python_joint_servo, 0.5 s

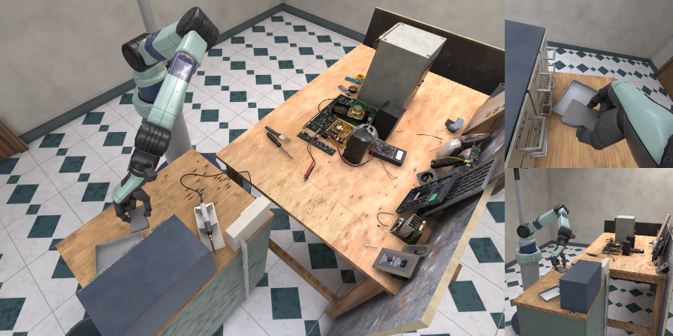R joints 127 -61 113 79 27 42 77, 694 90 129, 32 12 -94, 35 -94 0, 21, tips 15 22 125, 15 73 125, 6 44 73, -10 40 65, -21 39 58. Camera 1048 401 827, -59 2 -81, 4 100 0
arm.servo_j([2.218, -1.067, 1.980, 1.378, 0.467, 0.734, 1.338])
arm.gripper.move(0.021)
arm.move_thumb(0.015, 0.022, 0.125)
arm.move_index(0.015, 0.073, 0.125)
arm.move_middle(0.006, 0.044, 0.073)
arm.move_ring(-0.010, 0.040, 0.065)
arm.move_little(-0.021, 0.039, 0.058)

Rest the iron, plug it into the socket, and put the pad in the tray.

arm.servo_j([2.472, -1.194, 2.044, 1.185, 0.524, 0.721, 1.318])
arm.gripper.move(0.018)
arm.move_thumb(0.015, 0.025, 0.124)
arm.move_index(0.015, 0.071, 0.125)
arm.move_little(-0.021, 0.040, 0.058)
